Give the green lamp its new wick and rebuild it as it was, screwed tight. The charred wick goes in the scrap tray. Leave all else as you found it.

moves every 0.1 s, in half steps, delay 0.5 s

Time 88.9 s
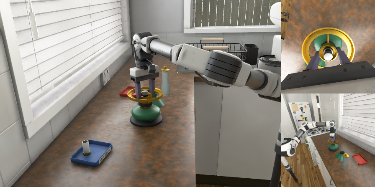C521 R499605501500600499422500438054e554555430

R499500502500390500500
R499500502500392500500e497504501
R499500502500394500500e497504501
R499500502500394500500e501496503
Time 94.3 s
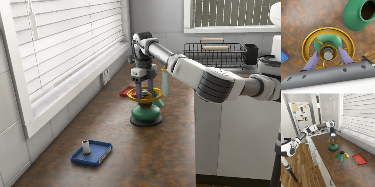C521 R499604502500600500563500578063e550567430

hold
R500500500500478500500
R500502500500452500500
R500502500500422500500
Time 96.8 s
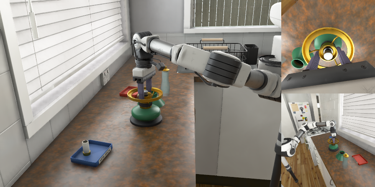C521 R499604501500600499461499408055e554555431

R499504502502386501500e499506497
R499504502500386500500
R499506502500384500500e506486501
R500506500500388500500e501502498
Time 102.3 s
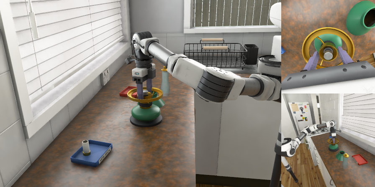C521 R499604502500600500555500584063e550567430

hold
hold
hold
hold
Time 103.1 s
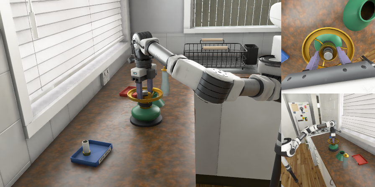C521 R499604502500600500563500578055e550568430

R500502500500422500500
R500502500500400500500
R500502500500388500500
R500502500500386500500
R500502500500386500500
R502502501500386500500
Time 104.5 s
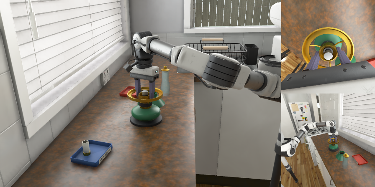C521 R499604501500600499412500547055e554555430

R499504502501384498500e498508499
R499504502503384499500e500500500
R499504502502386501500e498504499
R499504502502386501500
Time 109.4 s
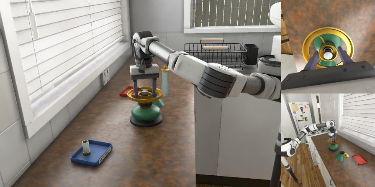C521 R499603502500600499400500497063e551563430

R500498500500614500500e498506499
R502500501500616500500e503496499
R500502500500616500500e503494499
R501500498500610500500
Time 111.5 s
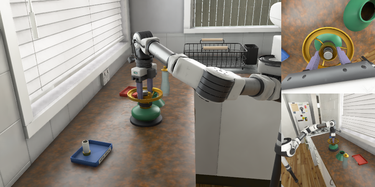C521 R499604502500600499561501580054e550566430

R499504502501384498500
R499504502501384498500e514464503
R499504502503386499500
R499504502502386501500e507486499
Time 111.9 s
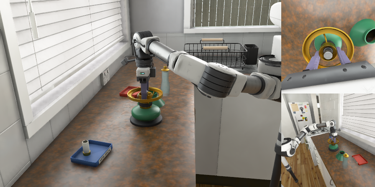C521 R499604502500600499505501600054e551563430

R499504502502386501500e501502498
R499504502502386501500e501502498
R499504502502384501500e499506497
R499504502502384501500
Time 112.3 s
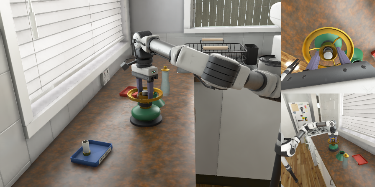C521 R499604502500600499429501571054e553557430

R499504502502386501500e497508496
R499504502502386501500
R499504502502386501500e499506497
R499504502502384501500e499508497
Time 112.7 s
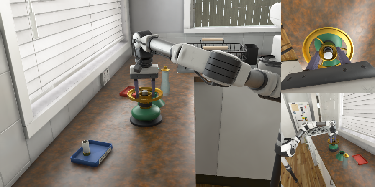C521 R499603502500600499400500496054e554554431

R499504502502384501500e499506497
R499504502500386500500e500506496
R499504502500386500500
R499504502500386500500e501502498
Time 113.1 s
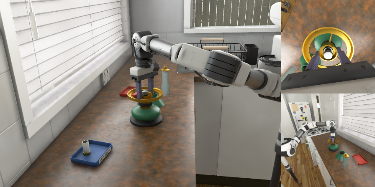C521 R499603502500600499436500424054e554554431

R499504502500386500500e499506497
R499506502500386500500e501502498
R499506502500384500500e498504499
R499506502500384500500
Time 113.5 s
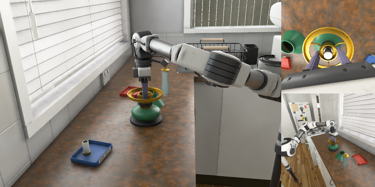C521 R499603502501600499513499401054e554555431

R501506503500386500500e505484503
R499506502500390500500e500500500
R499506502500408500500e496510498
R499506502500434500500
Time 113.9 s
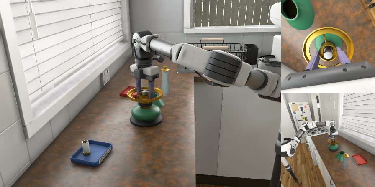C521 R499603502500600500582500442054e555554431

R499506502500464500500
hold
hold
hold
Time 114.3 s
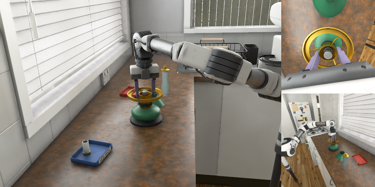C521 R499603502500600500598500519054e555553431

R499500502
R500494500
hold
hold
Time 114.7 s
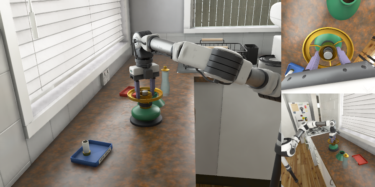C521 R499603502500600500591500541054e555552431

hold
hold
R502482501
R502462501500502500500
R502440496500512500500
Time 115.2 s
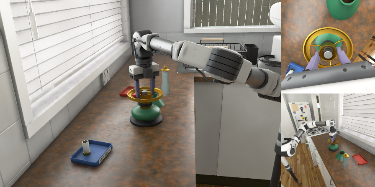C521 R499603502500600500591500540054e555552431

R503430490500528500500
R509446478500556500500
R513474466500584500500
R514496460500598500500
R514504460498602499500e504542466
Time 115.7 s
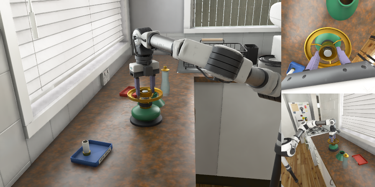C521 R499599502500600500592500540054e556550432

R513506462499602502500e503544468
R515508463500604500500e509534469
R516508461500604500500e523512469
R516506461498602499500e526504471
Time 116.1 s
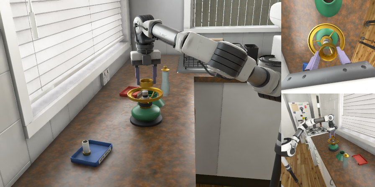C521 R501588498500600500600500503054e558549430

R514506460500602500500e528498472
R513508462500602500500e528502472
R515508463500602500500e530502473
R514510464500602500500e527508474
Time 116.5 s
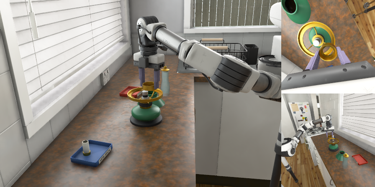C521 R504589490500600500576500435054e559557423

R513512466500604500500e528502476
R512516468500604500500e525508477
R511518470500602500500e524506479
R510520472500602500500e522510480
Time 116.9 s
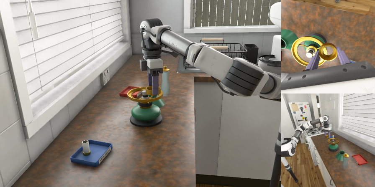C521 R507591481500600500512500401054e565558417

R508524475499604502500e523506482
R509528478500604500500e517512484
R508532480498602499500e519506485
R506534480498602499500e513520484
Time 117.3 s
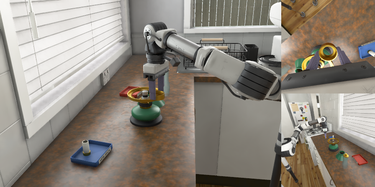C521 R510593474500600500441500419054e571559412

R505536482500602500500e517514484
R506538485500604500500e515520485
R506538485500604500500e512524486
R506542485500602500500e514518487
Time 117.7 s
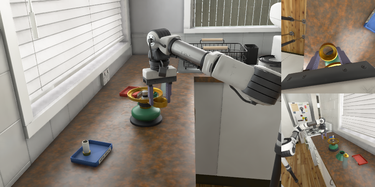C521 R512598469500600500402500480054e576561408

R506554485500600500500e512526486
R505566487499592502500e508544484
R502562492500562500500
R500546496500528500500
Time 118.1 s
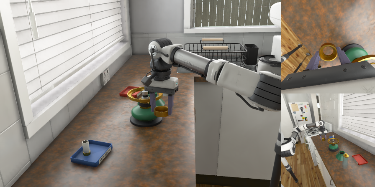C521 R514606465500600500415500552054e579564405

R501524498500508500500
hold
R500500500
R500500500
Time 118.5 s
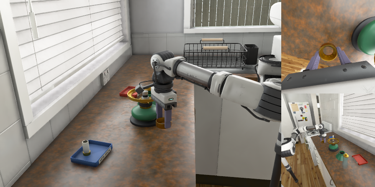C521 R515617462500600500469500595054e581571401

hold
hold
R500512500
R500526500
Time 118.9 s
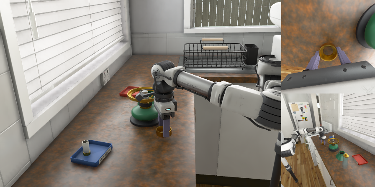C521 R515624461500600500482500598054e581575400

R500528500
R500522500500502500510
R500512500
hold
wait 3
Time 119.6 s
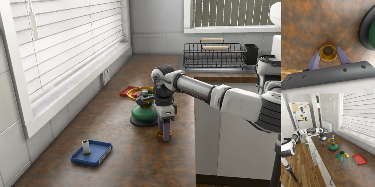C521 R515628461500600500482500598054e581577400

R500484500
R500464500
R499436502
R498416508500504500500
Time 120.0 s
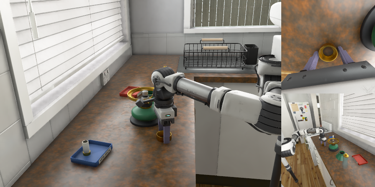C521 R515629461500600500483500598064e581578400

R494404520500508500500
R491404529498512499500e483432527
R486408540498516499500e481420537
R481416553500520500500e467434546
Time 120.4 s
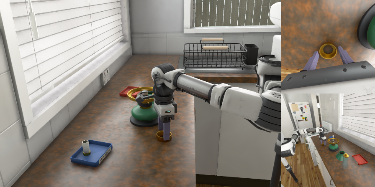C521 R515624461500600500483500598064e582576400

R475432570500520500500e451458551
R469450581500518500500e440470559
R465462588500518500500e437476564
R466470591500518500500e437482569
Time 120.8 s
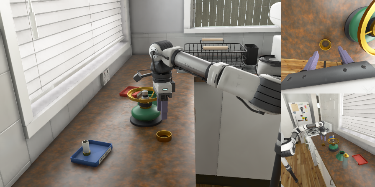C521 R513605466500600499489501599064e579565404

R467476589500518500500e441488571
R468482583502516501500e450490566
R475504561502512501500
R485528537
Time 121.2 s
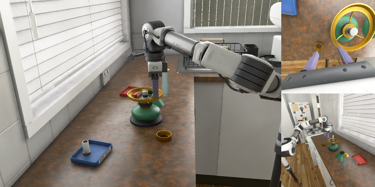C521 R507591481500600499503501600064e569555415

R493540517500502500500
R497536505
R500522500
R501510498
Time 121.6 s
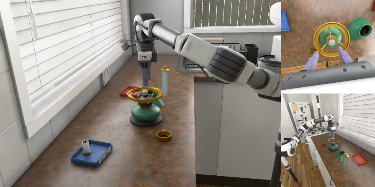C521 R500587499500600499515501599064e557551429

hold
hold
hold
R498516499
